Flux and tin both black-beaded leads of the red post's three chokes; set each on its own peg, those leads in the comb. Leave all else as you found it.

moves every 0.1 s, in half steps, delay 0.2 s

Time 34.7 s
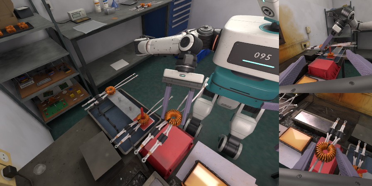C546 R524607313474573437410504543060e498583408 L586593301405507532532499595128e690645308

hold
hold
hold
hold
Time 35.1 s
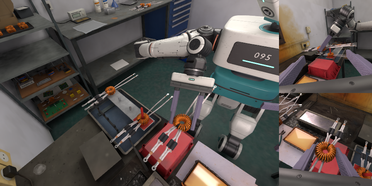C546 R528607310475574437409505542060e498583405 L586593301405507532532499595128e689646308

hold
R512504499505498498500
R525508495511494492500
R537510490515490488500
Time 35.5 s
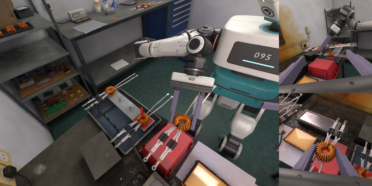C546 R528607310475574438409505542060e498583404 L586593301405507532532499595128e689646308

R547512488518488487500
R554516488521486486500
R557516487523486483500
R556514489521484482500
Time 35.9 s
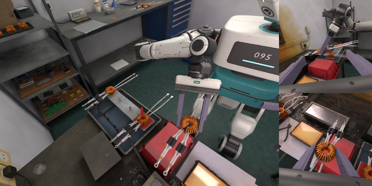C546 R539611308489585449406509534060e500582395 L586593301405507532532499595128e689646308

R556514489520484483500
R553514490520486483500
R551512489520486483500
R545510492518488487500
